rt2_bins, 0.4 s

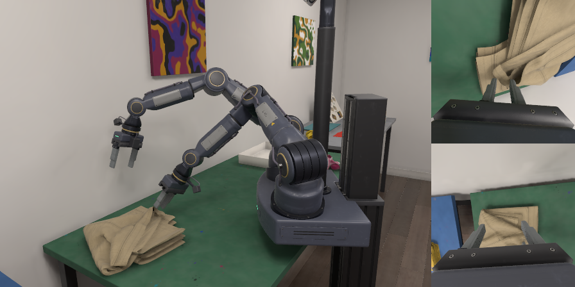R 683 -54 1042, 28 15 -95, -44 -86 -26, 80. L 543 -45 884, 58 11 -81, 42 81 41, 28. Base. Camera 210 1107 1416, 10 -97 -24, -100 -10 -2

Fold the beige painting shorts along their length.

0 128 128 128 128 128 128 70 113 131 151 130 129 123 181 128 128 128
